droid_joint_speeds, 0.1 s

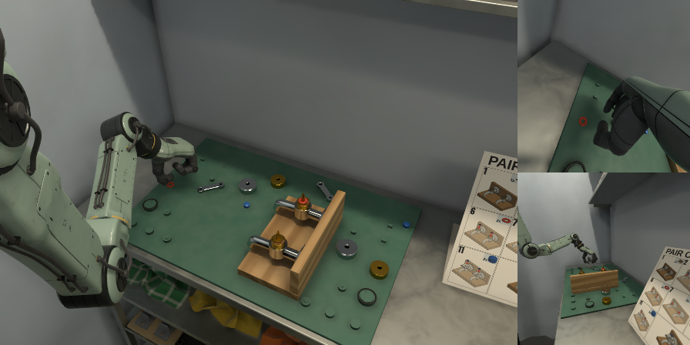R joints -42 9 97 -27 -80 46, 529 301 51, 0 -1 -100, 100 -9 0, 10, tips 22 36 129, 23 77 130, 8 53 89, -13 48 80. Torso joints 755. Base. Camera 7 -443 841, 56 49 -66, 64 -77 -3

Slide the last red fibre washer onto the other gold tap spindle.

[-0.11, 0.08, -0.17, -0.05, 0.03, 0.14, 0.92, 0.000, 0.000, 0.000, 0.000, 0.000, 0.000, 0.000, 0.000, 0.000, 0.000, 0.000, 0.000, 0.000, 0.000, 0.000, 0.00]
